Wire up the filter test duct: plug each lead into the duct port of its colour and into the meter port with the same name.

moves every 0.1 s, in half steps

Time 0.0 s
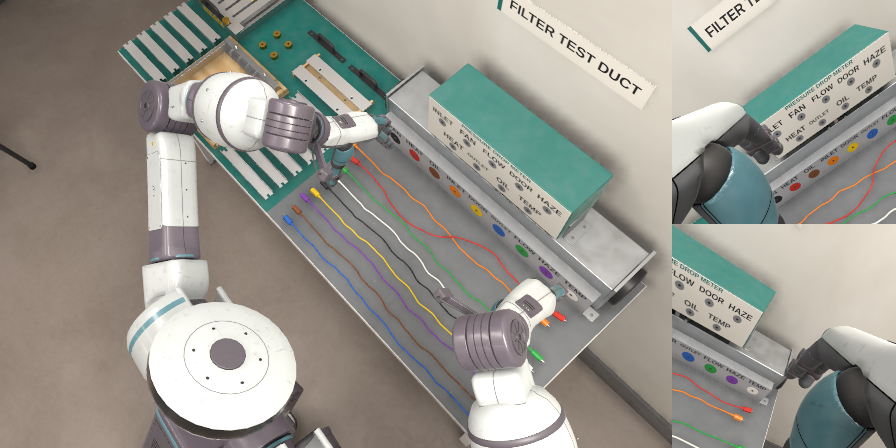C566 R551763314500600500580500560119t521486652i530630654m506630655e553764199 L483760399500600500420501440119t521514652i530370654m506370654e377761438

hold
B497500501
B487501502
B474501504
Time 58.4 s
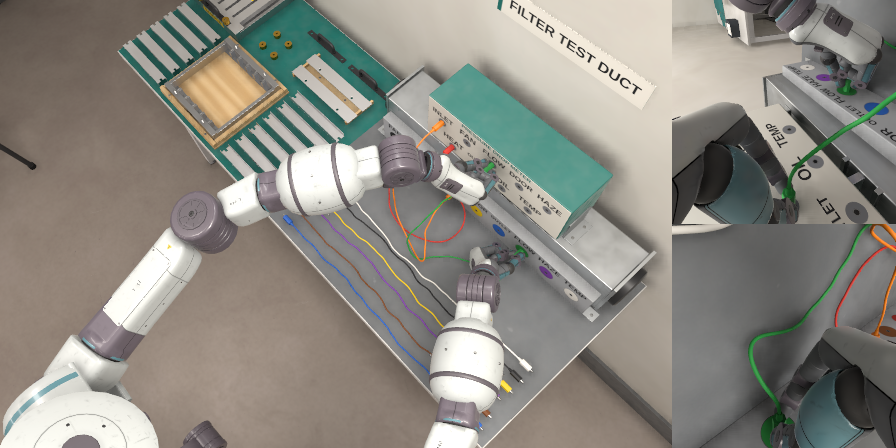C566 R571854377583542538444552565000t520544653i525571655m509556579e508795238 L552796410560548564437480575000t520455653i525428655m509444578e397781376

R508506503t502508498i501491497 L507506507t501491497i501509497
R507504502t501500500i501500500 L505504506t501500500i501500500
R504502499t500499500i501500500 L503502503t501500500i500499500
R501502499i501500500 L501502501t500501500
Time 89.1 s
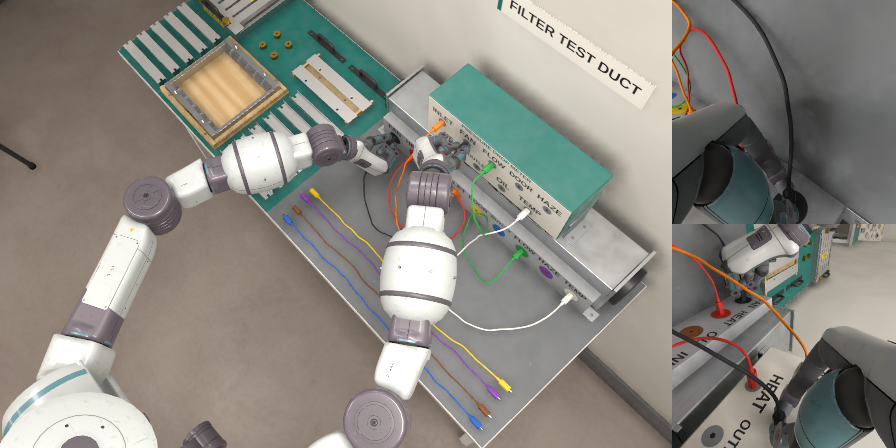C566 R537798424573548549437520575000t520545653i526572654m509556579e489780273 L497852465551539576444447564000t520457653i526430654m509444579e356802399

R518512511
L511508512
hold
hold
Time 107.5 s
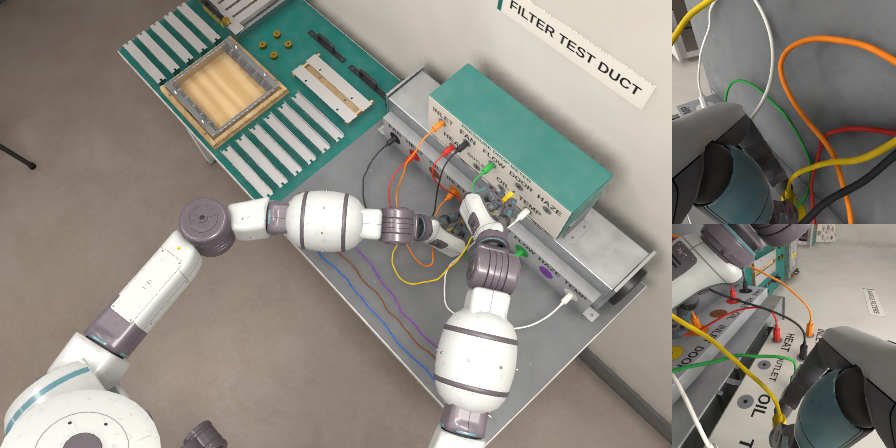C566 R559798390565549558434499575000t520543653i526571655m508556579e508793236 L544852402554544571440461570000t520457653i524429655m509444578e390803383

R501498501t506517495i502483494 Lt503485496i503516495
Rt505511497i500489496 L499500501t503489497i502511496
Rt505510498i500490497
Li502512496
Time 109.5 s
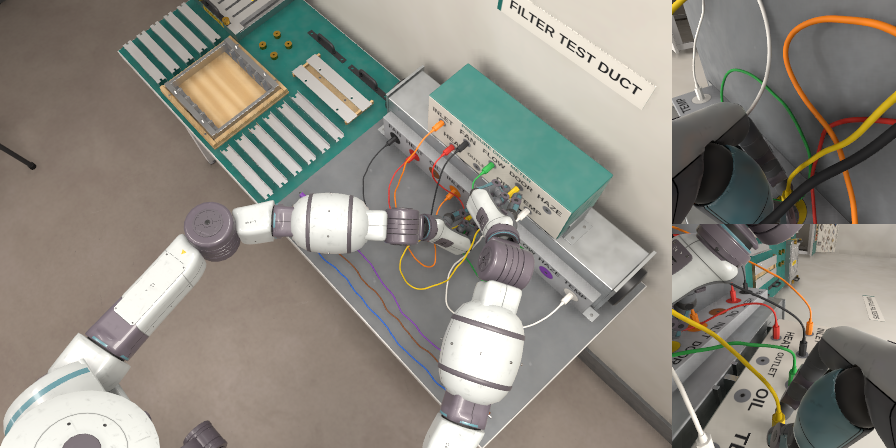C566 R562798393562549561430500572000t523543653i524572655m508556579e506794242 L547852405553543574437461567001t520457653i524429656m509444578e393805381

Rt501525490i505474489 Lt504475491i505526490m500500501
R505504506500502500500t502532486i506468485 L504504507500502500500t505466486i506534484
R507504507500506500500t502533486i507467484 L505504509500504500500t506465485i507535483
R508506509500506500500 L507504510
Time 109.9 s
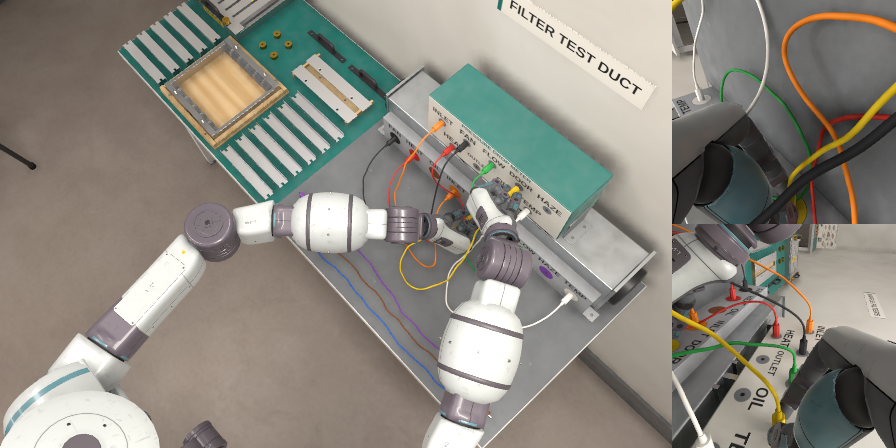C566 R562798393563549560431500573000t523544653i524572655m508556579e506793243 L547852405554543573438461568000t520457653i525430656m509444579e393805380

R508506509500506500500 L507506510499502501500
R511508509 L508508512
R514508509t501532486 L509508513
R515510511 L511510512
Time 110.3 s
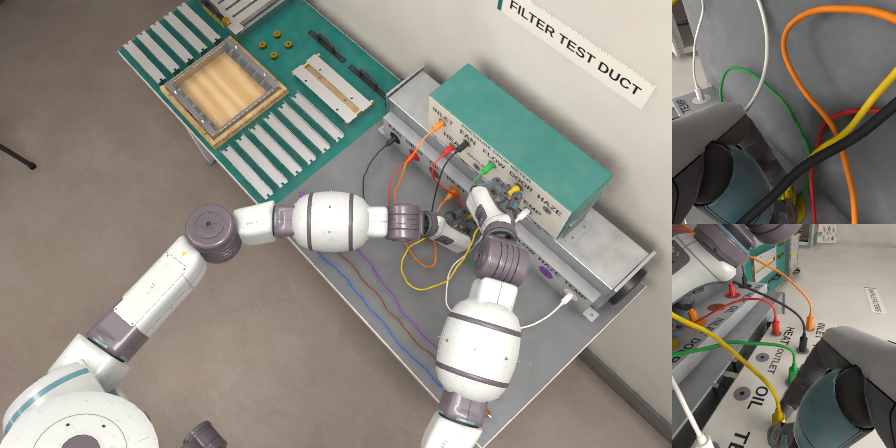C566 R562797394565550558433500574000t523544653i524571655m508556579e506793243 L548852406554543572439461569000t519456653i524429656m509444579e394805380

R515512511 L511510512
R516512512 L509510513
L511512515
hold
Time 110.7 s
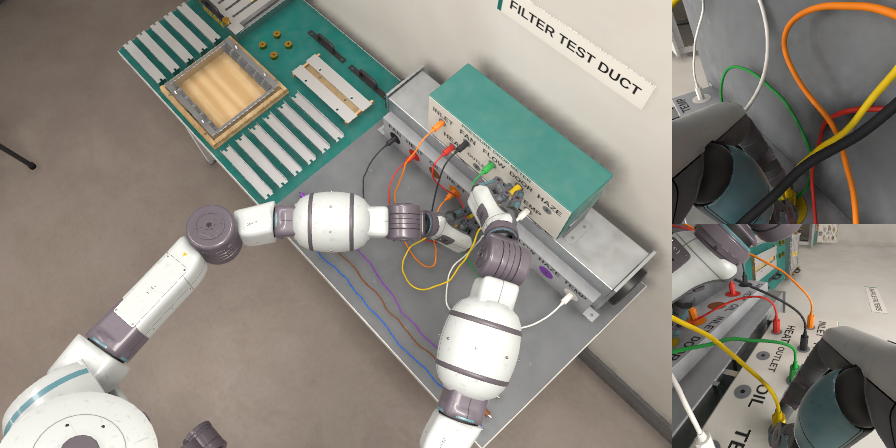C566 R563798394565549558433500575000t522544653i524571655m508556579e506793245 L548852406554543572439461569000t520456653i524430655m509444579e395806379

R511508509 L509510513
hold
R511508509
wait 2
R510508508t500517495i503483494 L508508512t505469488i506531486
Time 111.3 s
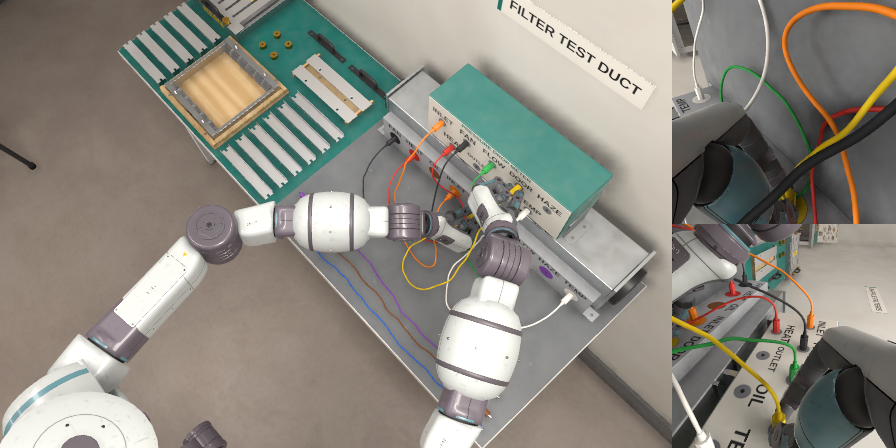C566 R563798394565549558433500574000t521544653i524571655m508556579e506793245 L548852406554543572439461569000t520456653i524430655m509444579e395806379

R508506506t499500500i500499500 L504506510t504483494i503516493m500499504
R506504503t500499500i500501500 L502506509t502500499i500498498m500503508
R503504503 L503504506t502507500i499492499m500502512e500492500
R501502501t500500499i500500499 L499502501t502508501i498492500m500501510
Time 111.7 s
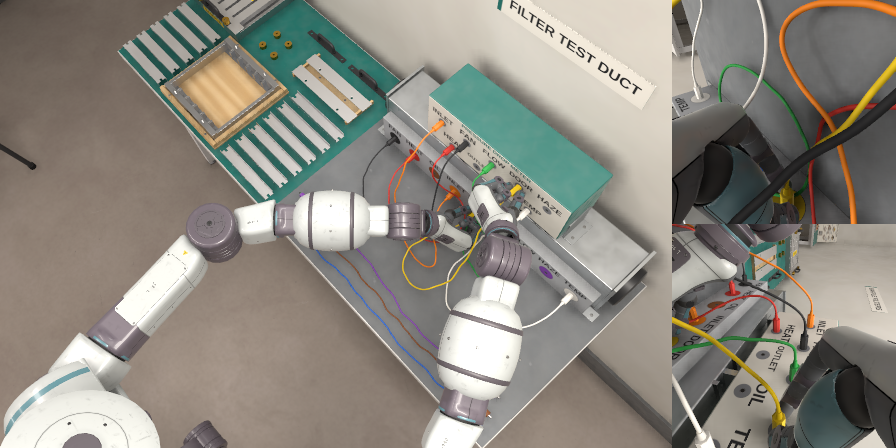C566 R564798394565549558433500575003t521541653i524573655m508556579e506793244 L548852407554543572439461569005t521460653i524424654m509446589e394805380

R497500497t500500499i500501500 L494498497t502507501i499493501m500501504
R488498489t500496500i499505500m500500501 L485492489t500502500i499498500m500500502
R478496482t501494500i499507500m500500502 L477484480
R467492473500502500500i499505500m500499509 L466474471500498500500i500501500
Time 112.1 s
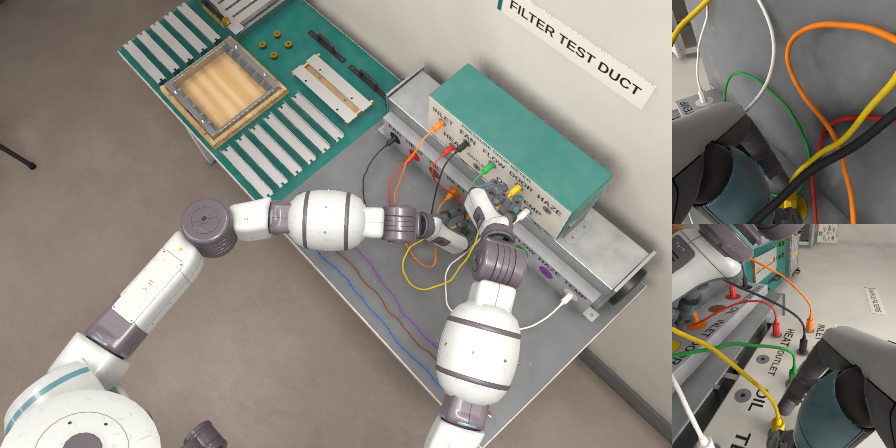C566 R561797392565549558434500575010t521537653i523579655m508555580e507793240 L545850404554543572439461569010t522464653i523420655m509446593e391803382

R458490465500504500500t500499500i500502500m500499506e516482443 L457466461
R449490455500504500500m500499508e516476429 L443458452500496500500
R438488446500506500500m500500507 L434452444501496499500
R432494437501510501500 L429446440500496497500e445470531
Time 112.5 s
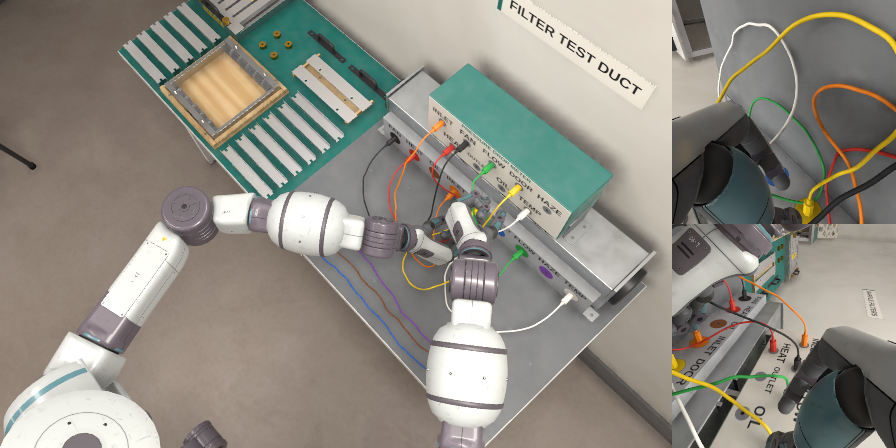C566 R549795382568549555437500578010t521536653i523580655m509554591e510788226 L533841393553542574437461567010t521464653i523420655m509446593e381798388

R434498430501514501500 L428448438499494499500e446470527
R443510425500520500500m500500501 L425448441499492499500
R450516424500526500500 L421450445499490499500
R464528427501530501500 L412458456499484496500
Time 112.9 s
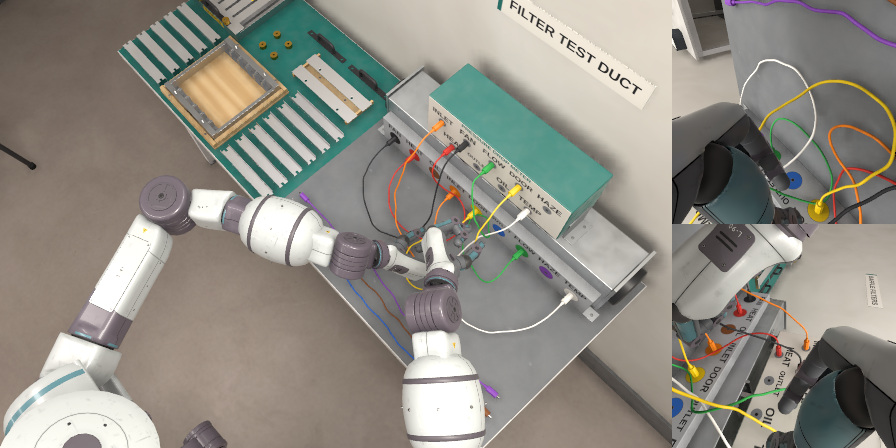C566 R538798365576548544450499587010t521537653i523580655m509554593e512786210 L516831381549542577432463564010t521464653i523420655m509446593e370794394

R479534435501534501500 L407466471499476493500e448490520
R493540442501536501500 L411482494499468490500
R501542448501536501500 L421496514499464490500
R507540448500536500500 L432514532498462489500
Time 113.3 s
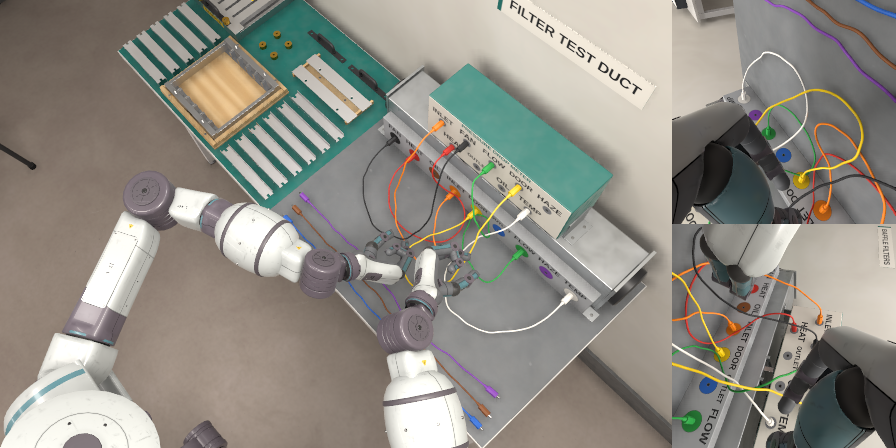C566 R537805352584548525473497596010t521537653i523580655m509554593e513792203 L498827381534539585417469547010t521464653i523421655m509446593e360794398

R507542448500536500500 L440520541499462487500
R505542449500536500500 L442524544499462487500e478524506
R505544449500536500500 L442520544501462489500e484518503
R505542449500536500500 L443522544501460489500e484520503
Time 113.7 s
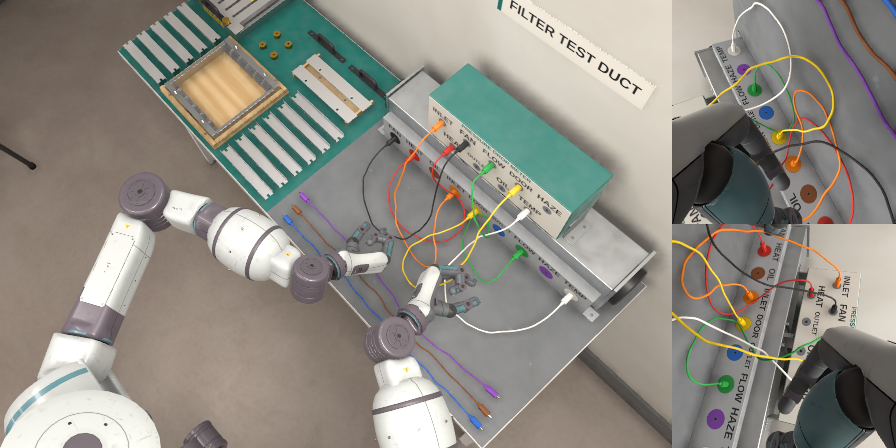C566 R538814340588548504497496600010t521537653i523580655m509554593e513797201 L484832390514538591405478524010t521464653i523421655m509446593e354799399

R505542449500536500500 L442524544499462487500e486524502
R505542449500536500500 L444522545499462487500e484522503
R507544448500538500500 L444524548501462489500e486524502
R507544448500538500500 L445520547501462489500e486522502
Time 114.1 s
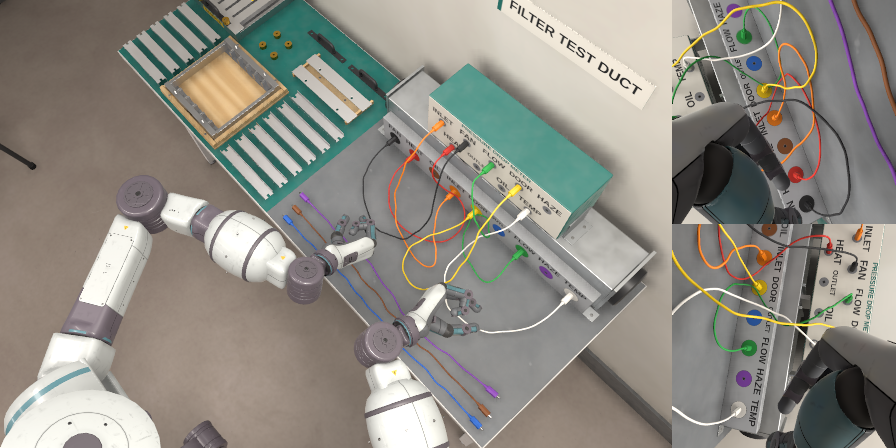C566 R539822328586548483523494597010t521537653i523580655m509554593e513801201 L472836400493538592401487498010t521464653i523421655m509446593e350804400

R507544448500536500500 L444520545499462487500e487520501
R507544448500536500500 L444522545498462489500e486520502
R508544449500536500500 L445520547501462489500e486518502
R510548451500538500500 L445522547501462489500e492520500
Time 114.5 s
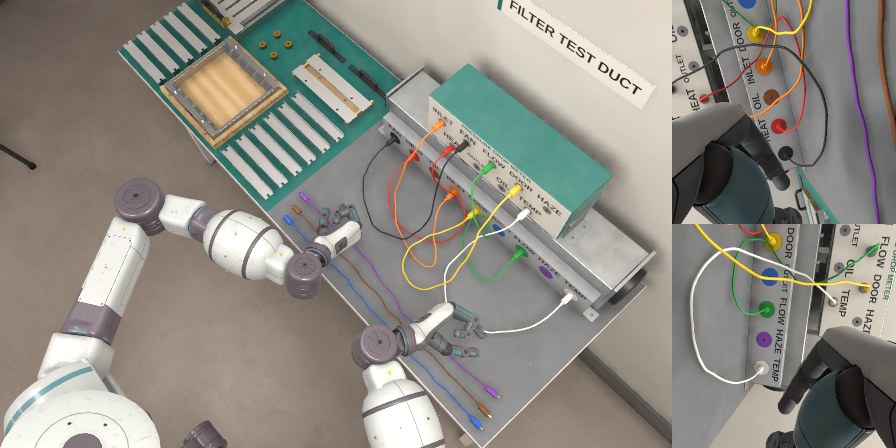C566 R540831317580548463546492589010t521537653i523580655m509554593e513805202 L459841409472541587404496471010t521464653i523421655m509446593e346808401

R511552452500538500500 L445522547501462489500e487520501
R511558455499536501500 L448524547498462489500e487520501
R513562458499534501500 L452528543498464489500e493522498
R516564467499530501500 L461530538499468490500e500518497
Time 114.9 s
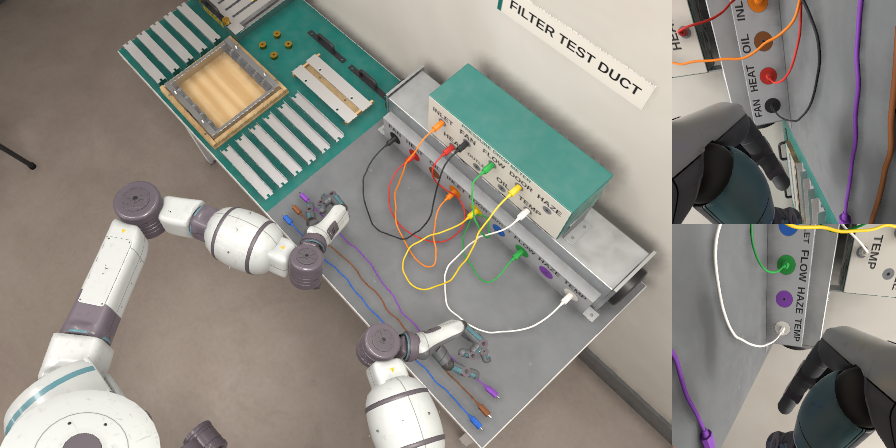C566 R542842307568549445566492575010t521537653i523580655m509554593e512811205 L447846418455546577415504447010t521464653i523421655m509446593e343812401

R515564478500526500500 L471530531500472492500e504520496
R514554485500520500500 L482528525502476493500
R510542491500514500500 L488524516500482494500
R506524495 L493514507
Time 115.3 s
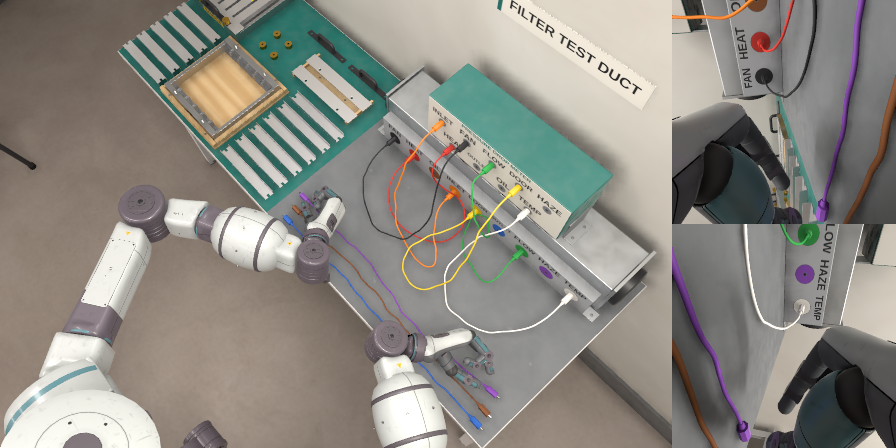C566 R544853303561549437575491566010t521537653i523580655m509554593e511816208 L443852422445548569424507435010t521464653i523421655m509446593e344816400

hold
L500498500
hold
hold
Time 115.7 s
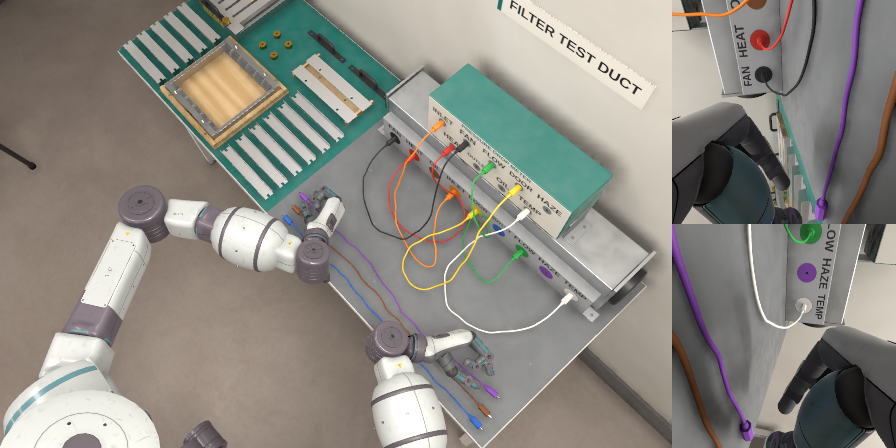C566 R544853303561549437575491566010t521537653i523580655m509554593e511817208 L443852423446548569424507435010t521464653i523421655m509446593e344817400

hold
R496508498500494500500
R492518497499488499500e501500483 L500502500
R490526495499486499500e501500477 L499520501500498500500
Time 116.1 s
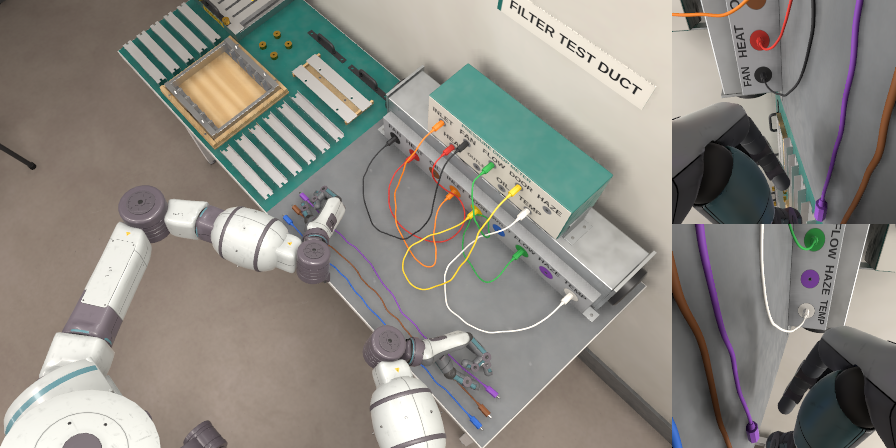C566 R543855303564548440571491570010t521537653i523580655m509554593e511817206 L443852423446548569424508435010t521464653i523421655m509446593e344817400

R493526495500486500500 L496538504500496500500
R499530496 L494544505
R506532492 L493538507
R512524489 L489526512e490504501
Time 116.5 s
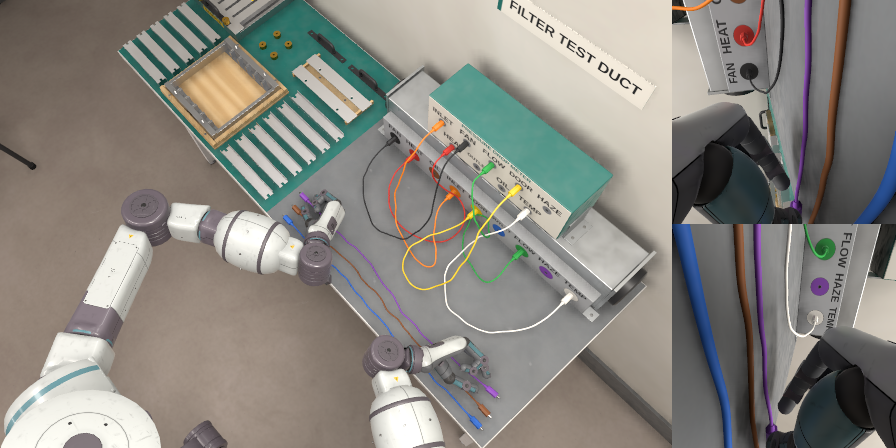C566 R544861302567548444568492573010t521537653i523580655m509554593e511819202 L442860424444548568426507434010t521464653i523421655m509446593e344821399

R515514487 L486514515
R516506485 L484506518
R518506484 L484504518
R516504485 L486504515
